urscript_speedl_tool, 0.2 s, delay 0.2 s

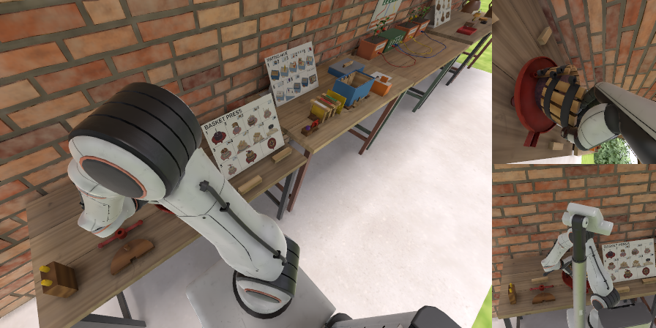R -251 672 423, 63 73 27, -31 -8 95, 6, tips 29 46 177, 33 76 177, 9 70 172, -14 61 79, -31 59 72. Base. Camera 863, 0 77 64, 100 0 0

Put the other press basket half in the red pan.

speedl(in_tool([0.023, 0.031, 0.022, 0.36, -0.17, -0.46]), a=5)
rq_move(255)
set_thumb([0.006, -0.010, 0.004])
set_index([0.000, 0.000, 0.000])
set_middle([-0.002, -0.012, -0.006])
set_ring([0.000, 0.000, 0.000])
set_little([0.000, 0.000, 0.000])
set_base([0.000, 0.000, 0.00])
